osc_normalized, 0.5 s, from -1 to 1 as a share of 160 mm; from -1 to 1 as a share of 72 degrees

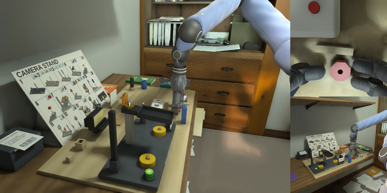R 302 -654 23, 0 0 -100, -73 -68 0, 41, tips 0 -32 159, 15 31 160, -15 31 160. Base. Camera 913 -4 461, -51 -77 -39, -83 56 0

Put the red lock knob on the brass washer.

[-0.004, -0.001, -0.037, 0.000, 0.000, 0.000, 0.46, 0.000, 0.000, 0.000, 0.000, 0.000, 0.000, 0.000, 0.000, 0.000, 0.000, 0.000, 0.000]
